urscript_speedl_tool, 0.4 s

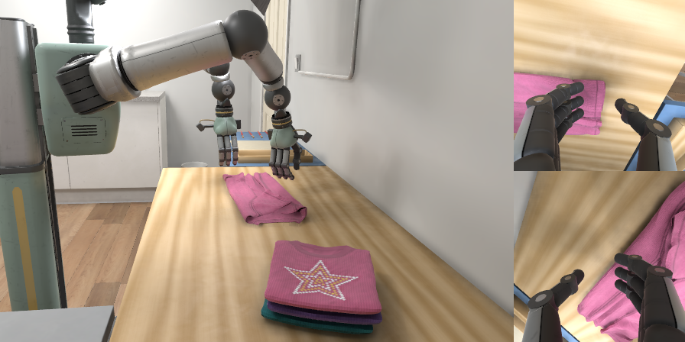R 114 323 1195, 22 96 15, -59 25 -77, 46, tips 0 -32 145, 23 31 147, 0 31 147, -23 31 147. L -96 324 1326, 5 100 1, -22 0 98, 47, tips 0 33 145, 23 -31 147, 0 -31 147, -23 -31 147. Base. Camera 398, 1 27 96, 100 -3 0

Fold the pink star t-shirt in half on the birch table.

speedl(in_tool([-0.066, -0.031, 0.015, 0.10, -0.19, -0.67]), a=5) # right
rq_move(162) # right
set_thumb([0.000, 0.000, 0.000]) # right
set_index([0.000, 0.000, 0.000]) # right
set_middle([0.000, 0.000, 0.000]) # right
set_ring([0.000, 0.000, 0.000]) # right
speedl(in_tool([0.000, 0.000, 0.000, 0.00, 0.00, 0.00]), a=5) # left
rq_move(159) # left
set_thumb([0.000, 0.000, 0.000]) # left
set_index([0.000, 0.000, 0.000]) # left
set_middle([0.000, 0.000, 0.000]) # left
set_ring([0.000, 0.000, 0.000]) # left
set_base([0.000, 0.000, 0.000])
